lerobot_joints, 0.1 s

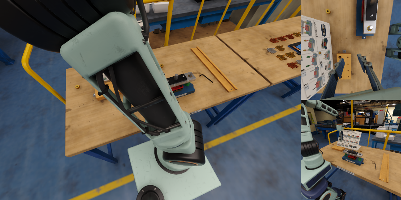R joints -63 26 -73 107 27 67 56, 457 40 209, 1 0 -100, -97 -26 -1, 51. Torso joints 384. Base. Camera -15 111 625, 50 -18 -85, -34 -94 0
{"j1.pos": -63.1, "j2.pos": 25.6, "j3.pos": -72.5, "j4.pos": 107.3, "j5.pos": 26.9, "j6.pos": 66.5, "j7.pos": 56.1, "grip.pos": 37, "t1.pos": 383.5, "forward.pos": 0.0, "left.pos": 0.0, "turn_left.pos": 0.0}

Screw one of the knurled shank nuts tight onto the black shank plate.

{"j1.pos": -63.1, "j2.pos": 29.3, "j3.pos": -68.5, "j4.pos": 102.1, "j5.pos": 30.0, "j6.pos": 68.6, "j7.pos": 56.8, "grip.pos": 37, "t1.pos": 384.0, "forward.pos": 0.0, "left.pos": -0.2, "turn_left.pos": 0.0}
